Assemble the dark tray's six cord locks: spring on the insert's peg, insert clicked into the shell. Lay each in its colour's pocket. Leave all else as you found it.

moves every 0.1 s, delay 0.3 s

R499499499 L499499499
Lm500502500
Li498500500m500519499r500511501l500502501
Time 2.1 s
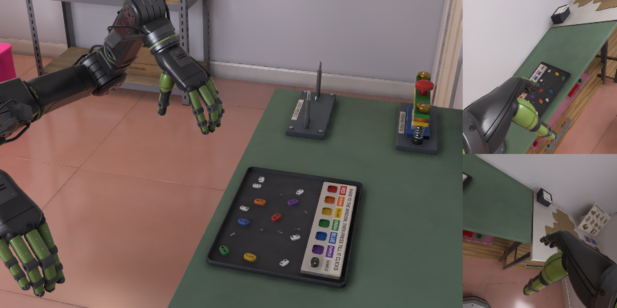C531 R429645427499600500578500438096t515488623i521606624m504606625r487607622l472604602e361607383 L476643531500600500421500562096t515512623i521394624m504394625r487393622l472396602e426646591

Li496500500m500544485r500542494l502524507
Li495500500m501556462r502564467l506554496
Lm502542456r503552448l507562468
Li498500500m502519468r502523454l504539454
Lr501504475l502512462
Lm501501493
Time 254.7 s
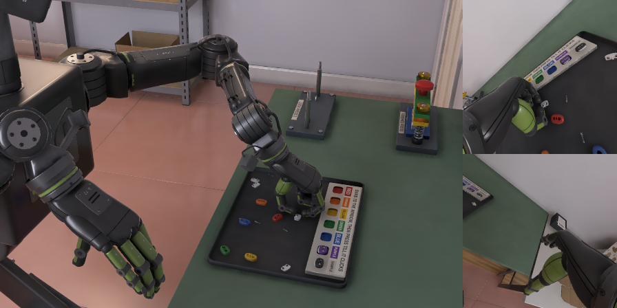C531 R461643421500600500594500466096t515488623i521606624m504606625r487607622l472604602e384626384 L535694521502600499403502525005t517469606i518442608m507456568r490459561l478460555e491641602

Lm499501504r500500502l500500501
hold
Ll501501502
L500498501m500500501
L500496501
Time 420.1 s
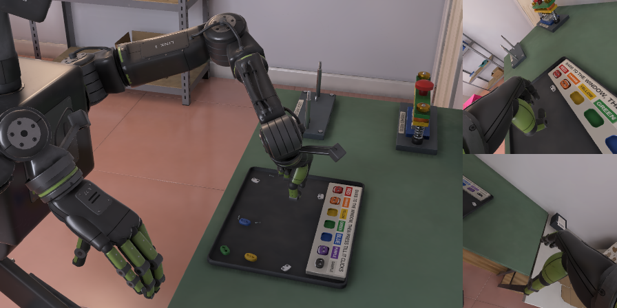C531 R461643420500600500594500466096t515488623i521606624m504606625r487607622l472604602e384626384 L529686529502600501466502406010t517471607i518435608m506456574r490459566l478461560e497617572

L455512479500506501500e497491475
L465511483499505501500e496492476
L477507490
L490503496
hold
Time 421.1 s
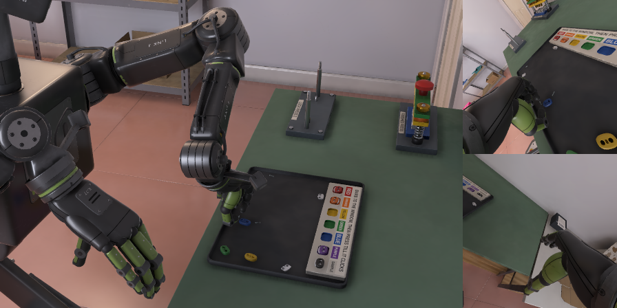C531 R461643420500600500594500466096t515488623i521606624m504606625r487607622l472604602e385626384 L502691515501600501454502411010t517471607i518435608m506456574r490459566l479461560e495611559

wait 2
L506501498
L512503496501501500500
L509505497
L503505500
L500504501
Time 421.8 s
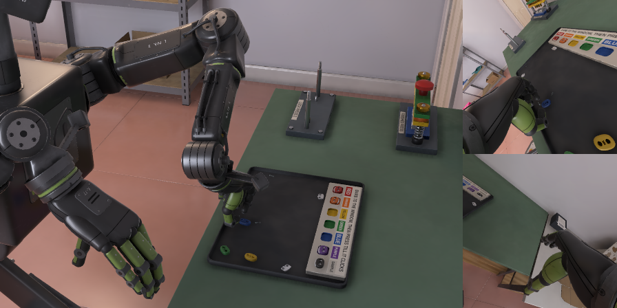C531 R461643420500600500594500466096t515488623i521606624m504606625r487607622l472604602e384626384 L505692514501600502454502411010t517471607i518435608m506456574r490459566l479461560e495612558

L499502501
hold
hold
hold
Lt500495499i500505500
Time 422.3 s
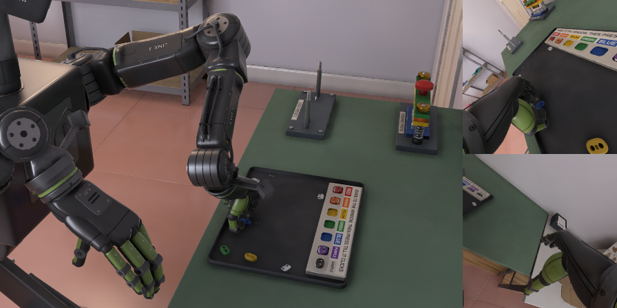C531 R461643420500600500594500466096t515488623i521606624m504606625r487607622l472604602e384626384 L506694514501600502453502412010t517471607i518435608m506456574r490459566l479461560e496614557

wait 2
Lt500498500i500505500
Li500503500
Lt500501499i500502499l500500499
Lt501499498i501503497m500500497r500500497l500500498
Ll501500497
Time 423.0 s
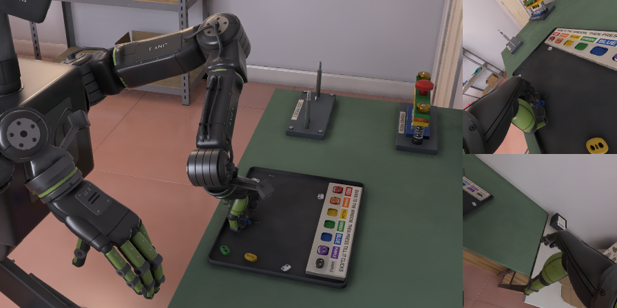C531 R461643420500600500594500466096t515488623i521606624m504606625r487607622l472604602e384626384 L506694514501600502453502412003t517467607i518440608m506456574r490459566l479461560e496614557

Lt501497499i501504499m500500497r500500497
Lt500497499m500500497r500500497l501500497
Lm500500497
Lm500500497r500500497
Lm500500497l500499498
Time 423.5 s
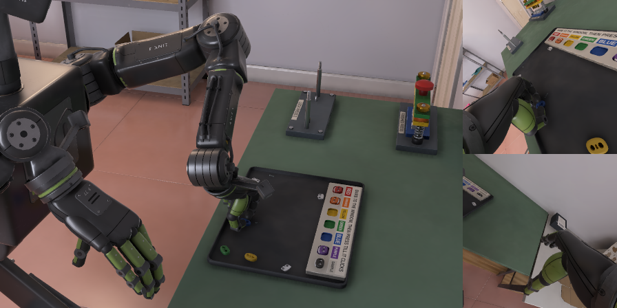C531 R461643420500600500594500466096t515488623i521606624m504606625r487607622l472604602e384626384 L506694514501600502453502412002t518467606i519442607m506456570r490460562l479461556e496614557

hold
L500498501
L500494501m500499499r500499499l500499499
L499489501
L501488504500503500500
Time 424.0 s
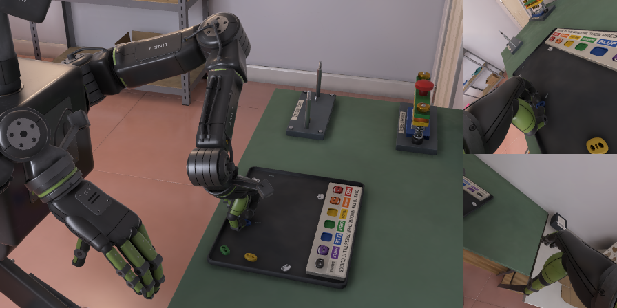C531 R461643420500600500594500466096t515488623i521606624m504606625r487607622l472604602e384626384 L506694514501600502453502412002t518467606i519442608m507456566r490460560l479460554e496614557

L506490508500509500500
L512491514500517500500
L518490520500526500500
L521490523500531500500e493489545
L522492524500533500500e490491549
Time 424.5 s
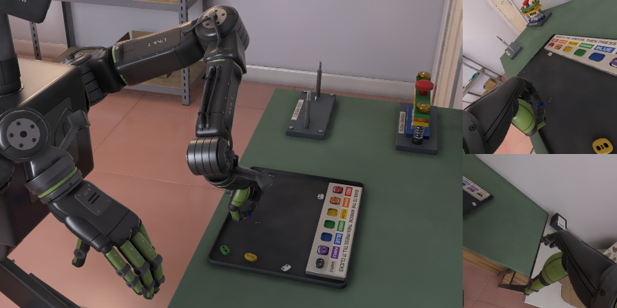C531 R461643420500600500594500466096t515488623i521606624m504606625r487607622l472604602e384626384 L508689517501600502442502419002t518466606i519442608m506455565r490459559l479459553e495610564

L522496524500533499500
L522501524500533500500e489513558
L522505524500533500500e487525561
L522508524500533500500e483534560
L519509522500529499500
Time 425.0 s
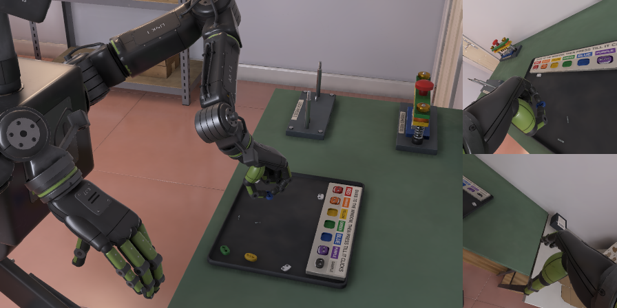C531 R461643420500600500594500466096t515488623i521606624m504606625r487607622l472604602e384626384 L521687529502600500406502466002t518466606i519442608m506455565r490459559l479459553e490610591

L515508517500522499500
L509504510500514499500e490513519
Le496509509
hold
L500500500
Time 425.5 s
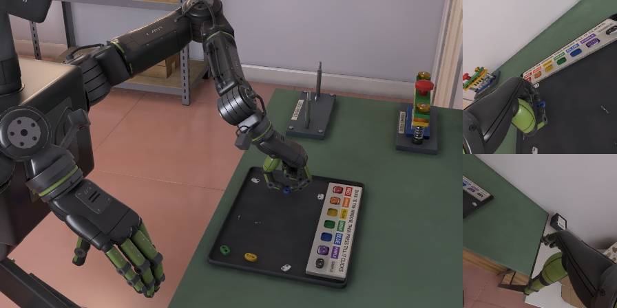C531 R461643421500600500594500466096t515488623i521606624m504606625r487607622l472604602e384626384 L530691538503600499401503512002t518466606i519442608m506455565r490459559l479459553e483622613

hold
L500501500
L500504500
L500506500
L500505501
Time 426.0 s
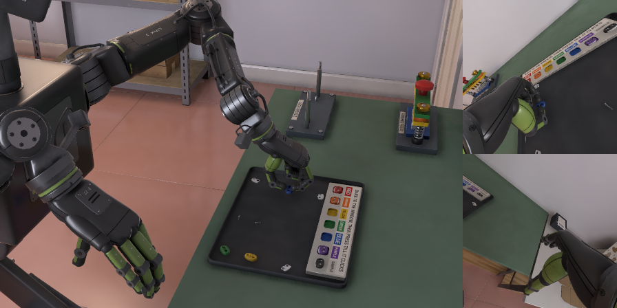C531 R461643421500600500594500466096t515488623i521606624m504606625r487607622l472604602e384626384 L531691538503600499401503512002t518466606i519442608m506455565r490459559l479459553e482623613

L500503501
L500502500
hold
L499501500
hold
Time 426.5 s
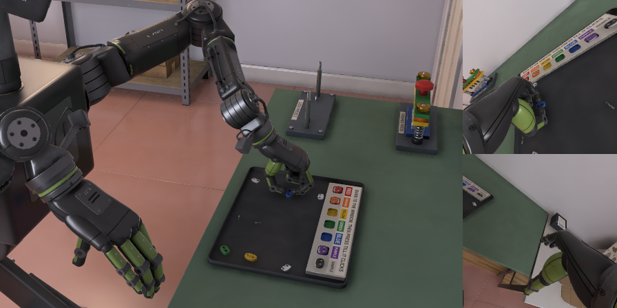C531 R461643421500600500594500466096t515488623i521606624m504606625r487607622l472604602e384626384 L531694539503600499401503512002t518466606i519442608m506455565r490459559l479459553e483624613

hold
hold
Lt500499499i500502499
Lt500500499i500500501
Lt500502500i500498500
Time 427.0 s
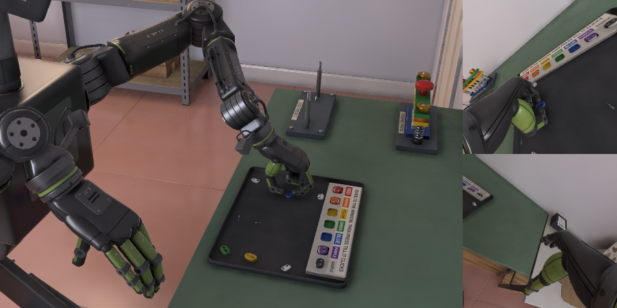C531 R461643421500600500594500466096t515488623i521606624m504606625r487607622l472604602e384626384 L531694538503600499401503512002t518466606i519442608m506455565r490459559l479459553e483624613

Lt500505501i500495500
L500499500t500505502
Lt500502500i499495500m500501503r500500502l500500502
Lm500501505r500501505l501502503
Lm500500506
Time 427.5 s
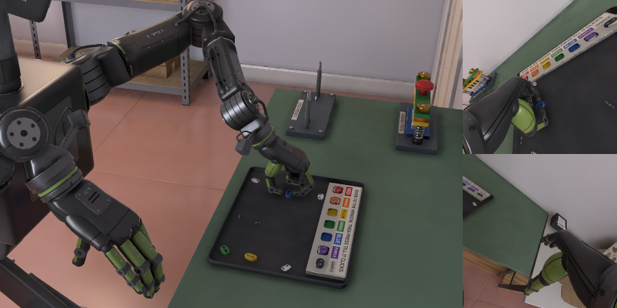C531 R461643421500600500594500466096t515488623i521606624m504606625r487607622l472604602e384626384 L531694539503600499401503512009t517471607i519438608m506455565r490459559l479459553e483624613

Lm500500505r500501504l500502503
Lm500500504l500500502
Lr500500502l500500502
hold
Ll500500502
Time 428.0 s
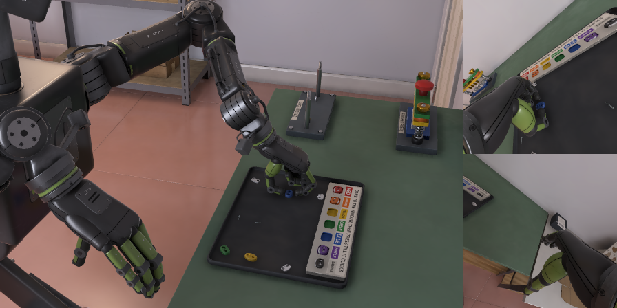C531 R461643421500600500594500466096t515488623i521606624m504606625r487607622l472604602e384626384 L531694538503600499401503512010t518471606i518435608m506456574r490460565l479461558e483624613

hold
L499497501
L500494501
L500492500
L498492498500503500500
L496493495500509500500
L493493491500516500500t500495500i500505500
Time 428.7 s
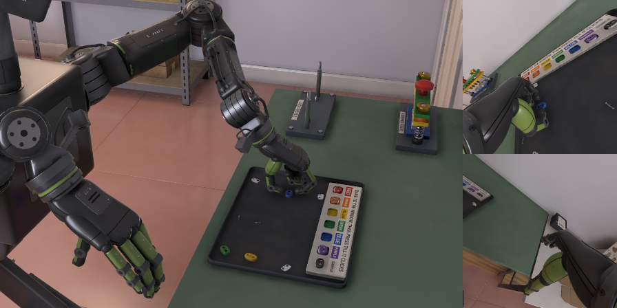C531 R461643421500600500594500466096t515488623i521606624m504606625r487607622l472604602e384626384 L531692538503600499401503512010t518471606i518435608m506456574r490460566l478461560e483624613

L490492486500524500500e494497506
L489492482500529500500i500505500e495496505
L488493481500531500500i501505500e497497502
L488495482500531500500t500499500e499498500
L488497482500531500500t500502500i500501500e501498498
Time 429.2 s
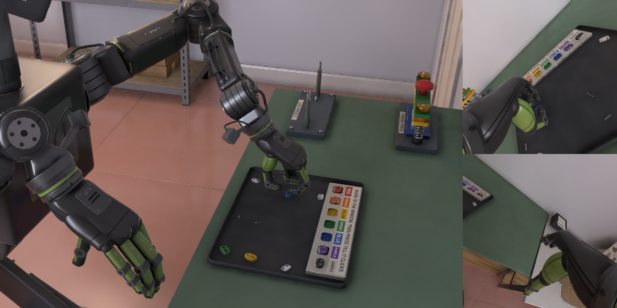C531 R461643421500600500594500466096t515488623i521606624m504606625r487607622l472604602e384626384 L527689532503600498411503545003t518466606i518440608m507456574r490460566l478461560e481623615

L488500482499531500500t500499499i500503499l500500499e504498494
L488503482500531500500t500497500i500501500l501500500e507502492
L488505482500531499500t500498499i500503499e510506489
L488507481500532499500t500498500i500499500
L489507483500528500500t500498499i500502499
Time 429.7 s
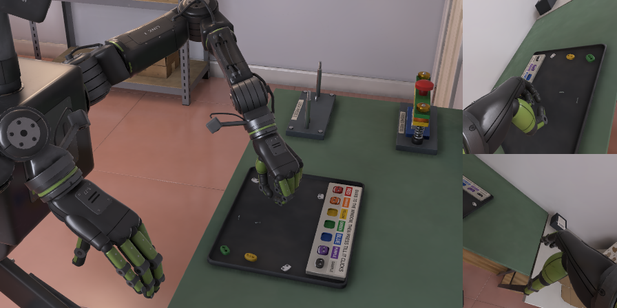C531 R461643421500600500594500466096t515488623i521606624m504606625r487607622l472604602e384626384 L520688522501600497450503587000t518465606i519444608m507456574r490460566l478461559e482622613

L492506488500521500500t500499501i500499501
L495503493499513500500t500499499i500502499
Lt500500501i500499501
Li500499500
hold
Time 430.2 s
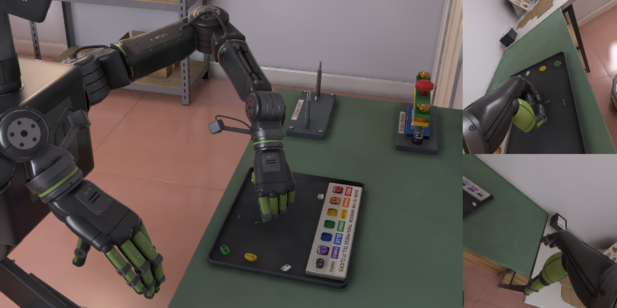C531 R461643421500600500594500466096t515488623i521606624m504606625r487607622l472604602e384626384 L515691514500600496492504600000t518463606i519444608m507456574r490460566l479461559e487627608

hold
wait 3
L493502498500502500500
L488504497500503500500
L490505497
L496505499
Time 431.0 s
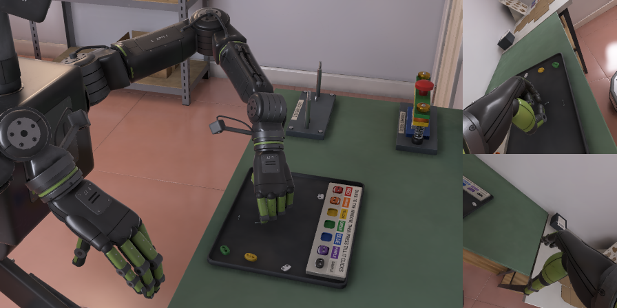C531 R461643421500600500594500466096t515488623i521606624m504606625r487607622l472604602e384626384 L514692514500600496494504600000t518463607i519444608m507456574r490460566l479461559e487627607

L499504500
L500503501
hold
hold
hold
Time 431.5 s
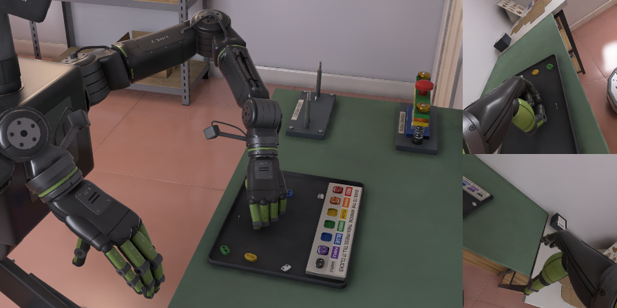C531 R461643421500600500594500466096t515488623i521606624m504606625r487607622l472604602e384626384 L512694513500600496495504600000t518463607i519444608m507456574r490460566l479461559e488628607

hold
hold
L500498501
L500497500
L500498500
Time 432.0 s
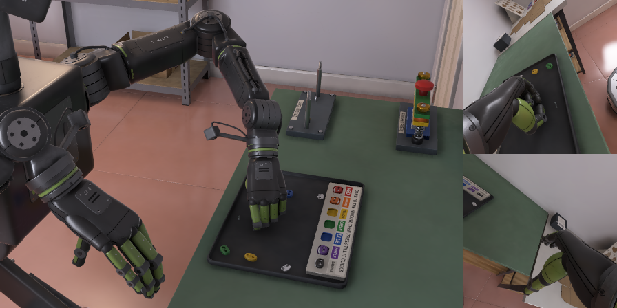C531 R461643421500600500594500466096t515488623i521606624m504606625r487607622l472604602e384626384 L512694513500600496495504600000t518463607i519444608m507456574r490460566l479461559e488628607

L499500500
hold
hold
hold
hold
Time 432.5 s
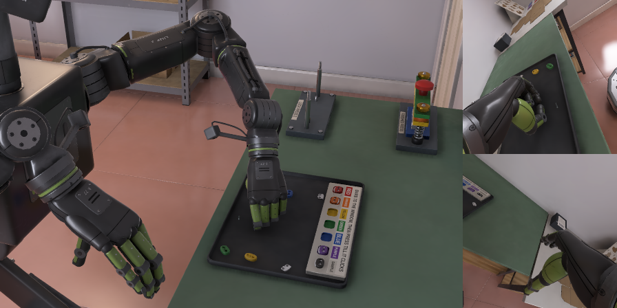C531 R461643421500600500594500466096t515488623i521606624m504606625r487607622l472604602e384626384 L512694513500600496495504600000t518463607i519444608m507456574r490460566l479461559e488628607

hold
hold
L500498501
hold
L499500500499500500500
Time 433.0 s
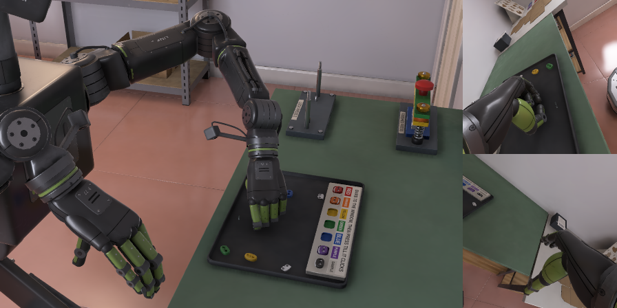C531 R461643421500600500594500466096t515488623i521606624m504606625r487607622l472604602e384626384 L512694513500600496495504600000t518463607i519444608m507456574r490460566l479461559e488628607

L499501500
hold
hold
hold
hold
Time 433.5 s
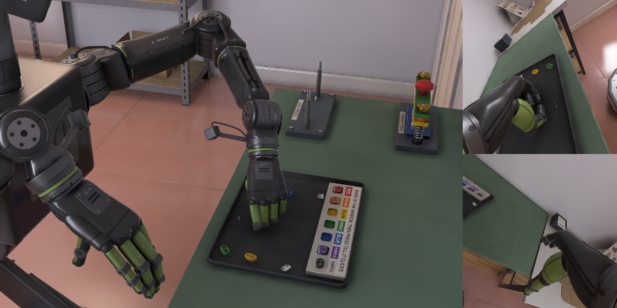C531 R461643421500600500594500466096t515488623i521606624m504606625r487607622l472604602e384626384 L512694513500600495495505600000t518463606i519444608m507456574r490460566l479461559e488629607

Lt500495500i501505500
hold
Li500505500
Lt500499499i500501499
Lt500498498i500503498m500500498r500500498l500499498
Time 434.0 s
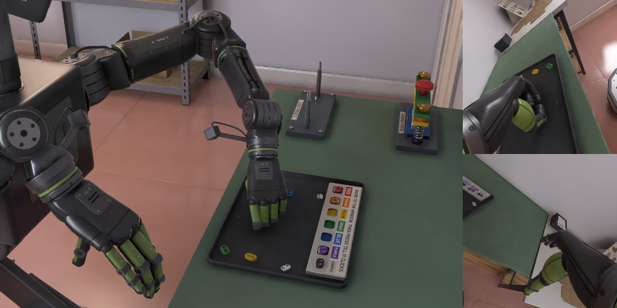C531 R461643421500600500594500466096t515488623i521606624m504606625r487607622l472604602e384626384 L512695513500600495495505600000t518460607i519447608m507456574r490460566l479461559e488629607

Lm500500497r500500497l500500498
Lm500500497l500500497
Lm500500497r500500497l500500498
Lm500500497r500499498l500499498
hold
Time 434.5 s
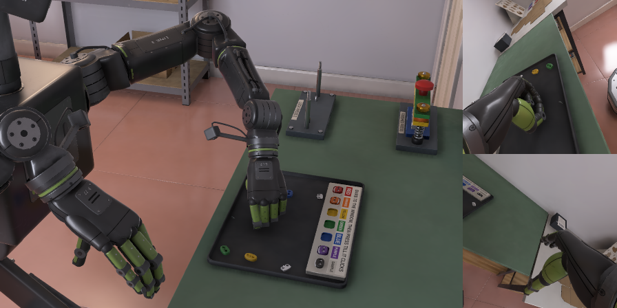C531 R461643421500600500594500466096t515488623i521606624m504606625r487607622l472604602e384626384 L512695513500600495495505600000t517459606i519448607m507456571r490460563l479461557e488629607

hold
Lr499499499
hold
hold
hold
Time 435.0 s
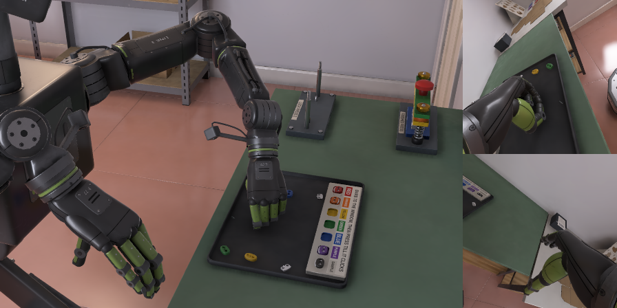C531 R461643421500600500594500466096t515488623i521606624m504606625r487607622l472604602e384626384 L512695513500600495495505600000t517459606i519448607m507456569r490459561l479460555e488629607

hold
hold
hold
Li500501499
hold
